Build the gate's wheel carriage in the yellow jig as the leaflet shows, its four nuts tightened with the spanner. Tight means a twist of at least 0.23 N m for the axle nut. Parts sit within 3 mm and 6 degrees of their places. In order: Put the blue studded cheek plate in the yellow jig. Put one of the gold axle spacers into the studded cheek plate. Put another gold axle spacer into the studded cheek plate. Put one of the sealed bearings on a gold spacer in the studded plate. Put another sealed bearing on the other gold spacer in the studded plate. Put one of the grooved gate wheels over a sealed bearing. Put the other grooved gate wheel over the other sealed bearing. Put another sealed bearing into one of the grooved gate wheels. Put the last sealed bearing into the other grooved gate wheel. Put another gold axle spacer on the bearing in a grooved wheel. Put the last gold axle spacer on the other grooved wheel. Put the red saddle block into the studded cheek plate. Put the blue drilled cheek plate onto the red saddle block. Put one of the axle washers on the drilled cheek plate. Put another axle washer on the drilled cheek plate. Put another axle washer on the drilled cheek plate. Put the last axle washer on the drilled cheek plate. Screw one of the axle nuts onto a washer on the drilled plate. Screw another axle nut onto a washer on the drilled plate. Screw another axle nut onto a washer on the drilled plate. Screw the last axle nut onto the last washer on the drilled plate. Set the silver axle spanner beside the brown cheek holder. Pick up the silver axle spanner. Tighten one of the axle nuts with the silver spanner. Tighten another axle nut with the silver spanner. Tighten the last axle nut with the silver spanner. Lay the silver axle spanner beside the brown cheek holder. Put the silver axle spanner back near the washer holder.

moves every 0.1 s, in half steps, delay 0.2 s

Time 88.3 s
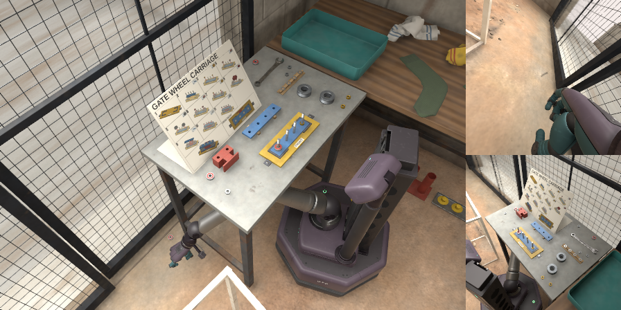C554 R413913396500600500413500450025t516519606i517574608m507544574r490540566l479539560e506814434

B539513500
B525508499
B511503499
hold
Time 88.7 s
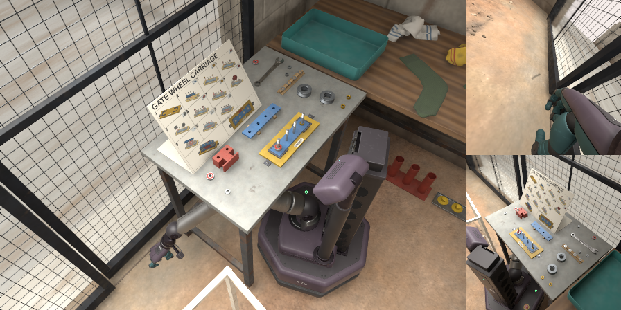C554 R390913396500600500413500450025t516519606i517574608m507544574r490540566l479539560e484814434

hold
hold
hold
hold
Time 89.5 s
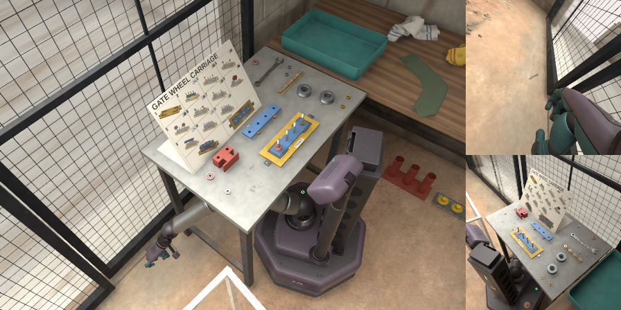C554 R388913397500600500413500451025t516519606i517574608m507544574r490540566l479539560e482814435

R482530546500544500500t501506499i501494499m500500498r500500498l500501498
R480532547500546502500t500499501i499503501m500500501r500500501l500500501
R480530547500546502500
R480532547500546500500
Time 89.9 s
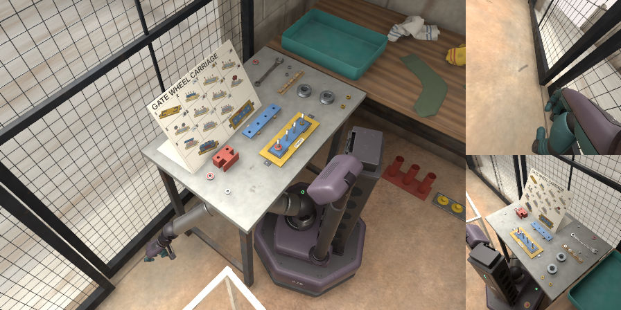C554 R385918404501600500404501472018t517524606i517569606m507544573r490540565l479540558e481815429

R481532550500546500500
R486532548502546500500t500499500
R492532549502548502500
R495532550502548502500
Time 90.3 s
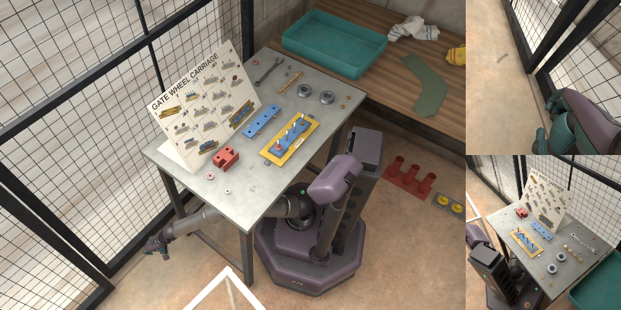C554 R381924412501600499400501499022t516521607i517573607m507544574r490540566l479539560e480819419

R499532553500546500500
R501532551500546500500
R503534551502546500500
R506534550502546500500
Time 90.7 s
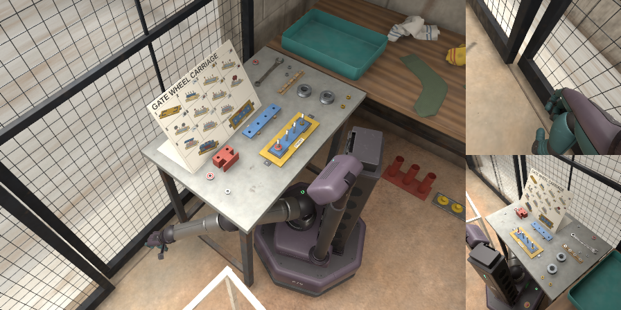C554 R380930421500600500404501527023t516521607i516573607m507544574r490540566l479539560e480827408

R505536552502546500500
R500498500500500500500
hold
hold
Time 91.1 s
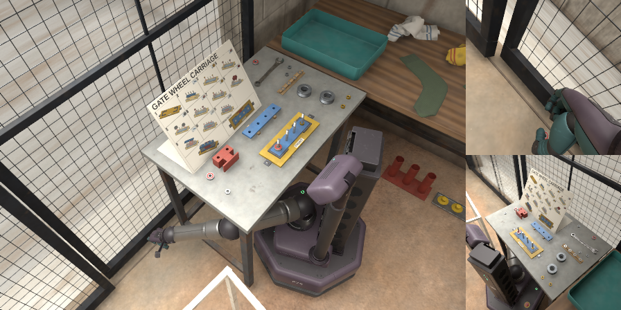C554 R381934426500600500410500543023t516521607i516573607m507544574r490540566l479539560e479833402

hold
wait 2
Re499496508
Re497488520
Re493484531
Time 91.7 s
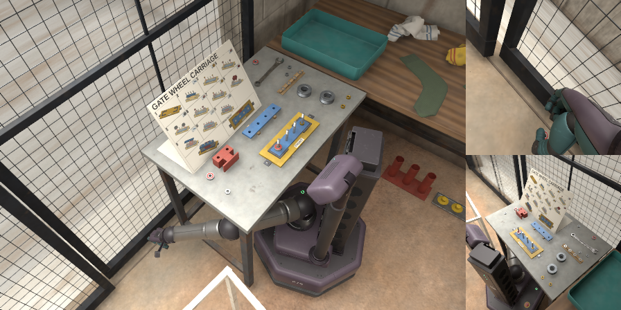C554 R381934427500600500410500544023t516521607i516573607m507544574r490540566l479539560e479834402

Re492484535
Re494482537
Re494484537
Re494486537
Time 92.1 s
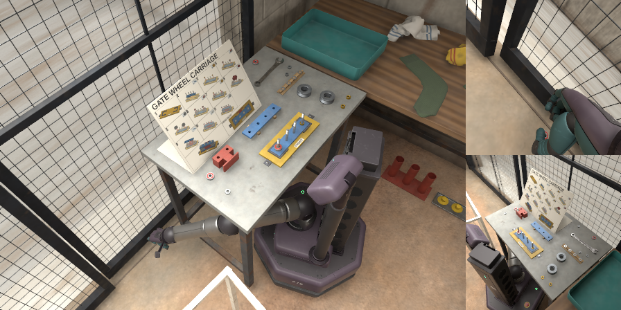C554 R381934426501600500410500543023t516521607i516573607m507544574r490540566l479539560e479831406

Re493488539
Re495488542
Re495490542
hold
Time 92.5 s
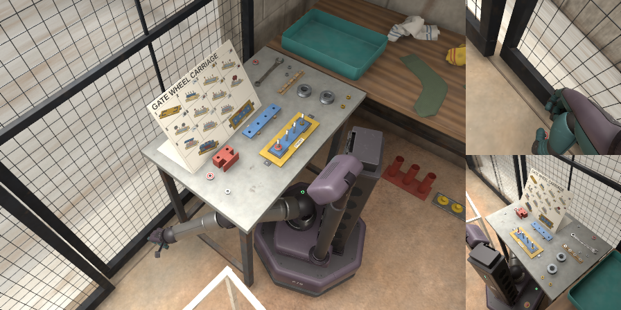C554 R381934427501600500410500543023t516521607i516573607m507544574r490540566l479539560e477829413

hold
hold
hold
R503508517500514500500
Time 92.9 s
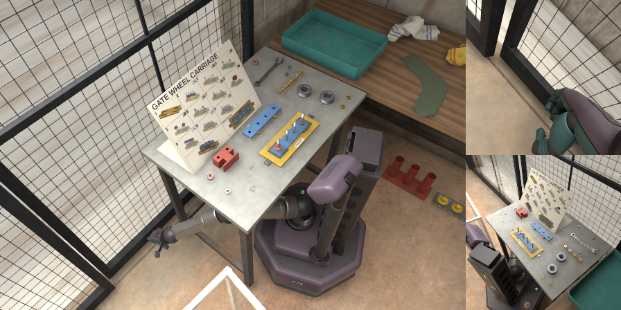C554 R381934426500600500410500543023t516521607i516573607m507544574r490540566l479539560e477827418

R505518531500528502500
R507530544500540502500
R510536546500544502500
R514540549500548500500
R518542548500548500500
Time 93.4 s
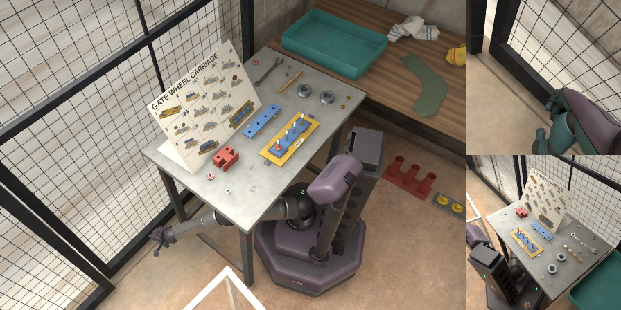C554 R381937431500600500416500555023t516521607i516573607m507544574r490540566l479539560e476830415

R522544548500548500500
R522544548500546500500
R520544546502544500500
R519544544502538500500
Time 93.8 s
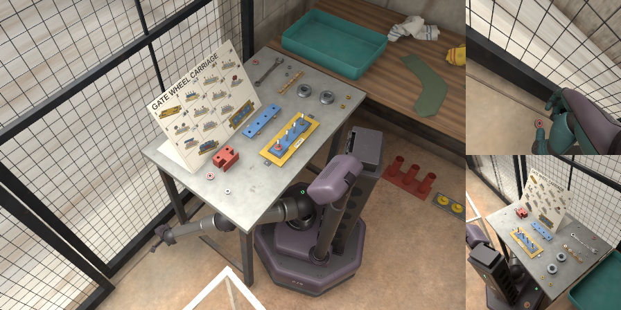C554 R383943438500600499432500574023t516521607i516573607m507544574r490540566l479539560e474838413

R512542535500528500500
R505540529500520500500
R498538522500512500500
R497538520500508500500
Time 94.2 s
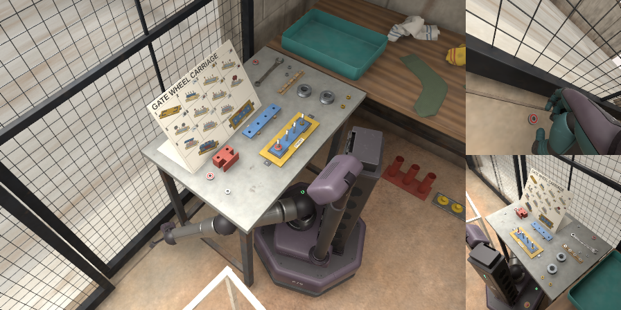C554 R387951446500600500453500588023t516521607i516573607m507544574r490540566l479539560e473847413

R497538520500506500500
R497536518
R498526512500502500500
hold
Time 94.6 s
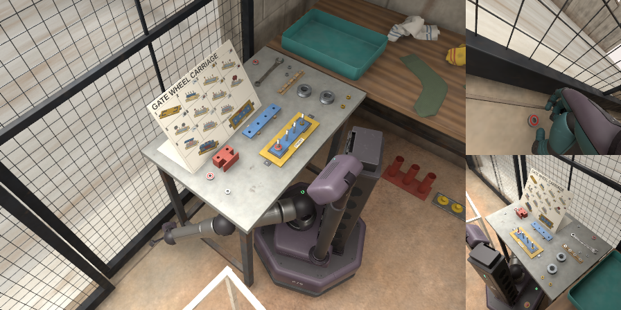C554 R387959450500600500460500592023t516521607i516573607m507544574r490540566l479539560e471855416

R500502502
hold
hold
hold
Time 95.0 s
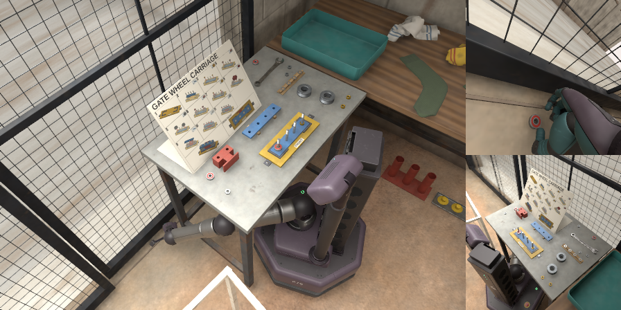C554 R386962452500600500461500592023t516521607i516573607m507544574r490540566l479539560e471858417

R500498500
R500502500
R500508500
R500512500
R500512500
R498512502
R500512502
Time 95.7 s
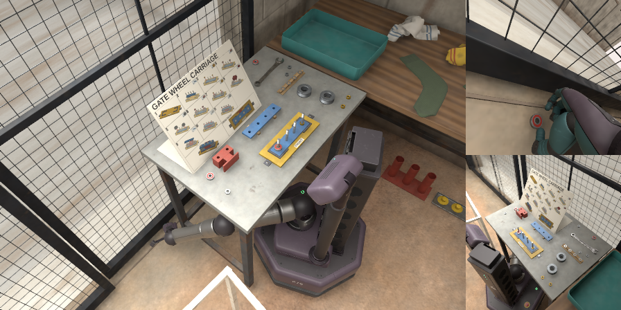C554 R386964452500600500461500592023t516521607i516573607m507544574r490540566l479539560e471860417

R500512502
R500512500
R500512500
R500512500
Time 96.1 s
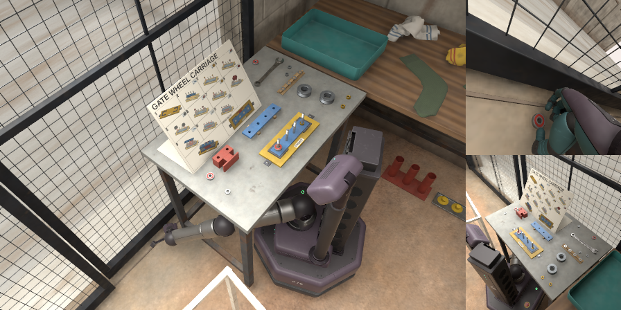C554 R386966452500600500461500592023t516521607i516573607m507544574r490540566l479539560e471862418

R500512500
R498512500
R500512500
R500512500
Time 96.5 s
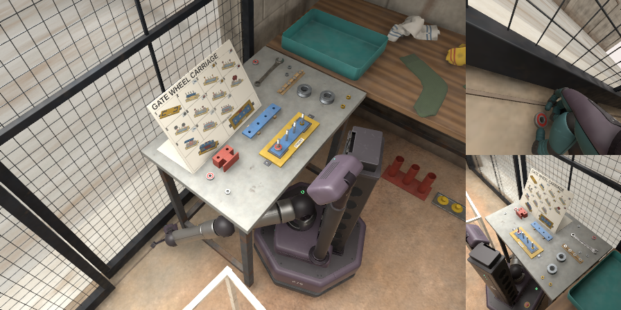C554 R386969452500600500461500592023t516521607i516573607m507544574r490540566l479539560e471865419

R500512500
R500510500
R500498500i500500501
hold
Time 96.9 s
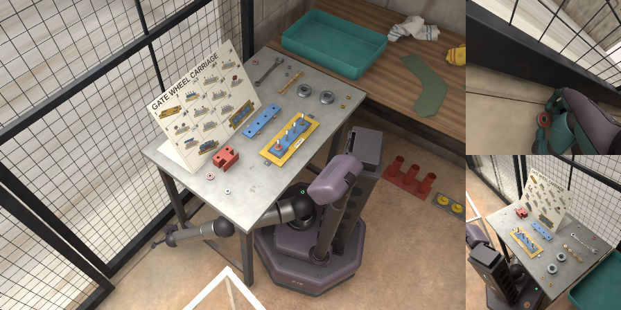C554 R386971452500600500461500592023t516521607i517573607m507544574r490540566l479539560e471867419

hold
Ri500501501
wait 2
Rt501505500i501495501
Ri501495500
Ri501495500
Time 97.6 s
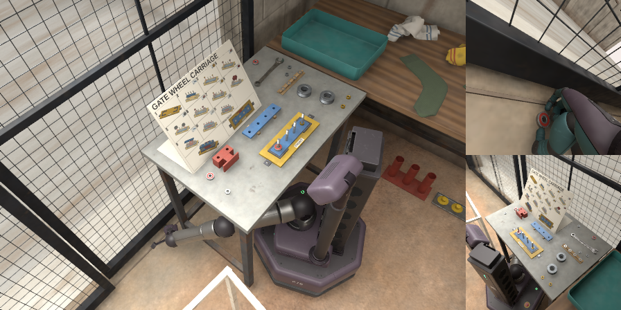C554 R386971452500600500461500592023t516521606i517573608m507544574r490540566l479539560e471867419

Rt500502500i500495500
R502500498i500495500
Rt500498499i500499499
Rt500502498i501497498m500500498r500500498l500500499
